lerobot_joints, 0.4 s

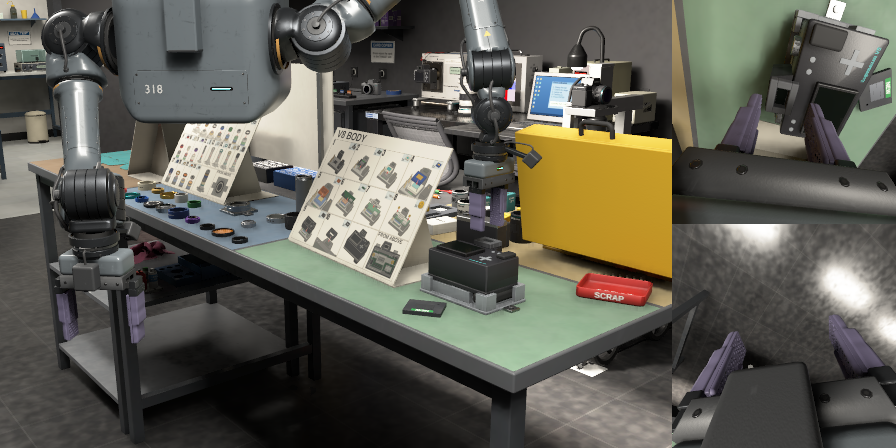R joints 25 -9 -30 83 15 -110 16, 511 -10 957, 0 0 -100, 0 -100 0, 94. L joints 26 135 -94 131 -23 4 -46, 50 565 1017, 0 0 -100, 74 -67 0, 48. Torso joints 682. Base. Camera 1501 492 1393, -96 -15 -26, -15 99 -2
{"right_j1.pos": 25.0, "right_j2.pos": -9.0, "right_j3.pos": -29.9, "right_j4.pos": 83.3, "right_j5.pos": 15.1, "right_j6.pos": -110.0, "right_j7.pos": 16.5, "right_grip.pos": 100, "left_j1.pos": 25.7, "left_j2.pos": 135.5, "left_j3.pos": -93.6, "left_j4.pos": 130.6, "left_j5.pos": -23.1, "left_j6.pos": 3.6, "left_j7.pos": -46.3, "left_grip.pos": 51, "t1.pos": 681.8, "forward.pos": 0.0, "left.pos": 0.0, "turn_left.pos": 0.0}

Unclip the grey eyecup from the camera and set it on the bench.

{"right_j1.pos": 25.0, "right_j2.pos": -8.9, "right_j3.pos": -30.0, "right_j4.pos": 83.3, "right_j5.pos": 15.1, "right_j6.pos": -110.0, "right_j7.pos": 16.5, "right_grip.pos": 100, "left_j1.pos": 25.8, "left_j2.pos": 133.7, "left_j3.pos": -95.6, "left_j4.pos": 129.5, "left_j5.pos": -21.6, "left_j6.pos": 2.4, "left_j7.pos": -48.6, "left_grip.pos": 51, "t1.pos": 681.8, "forward.pos": -0.1, "left.pos": 0.0, "turn_left.pos": 0.0}
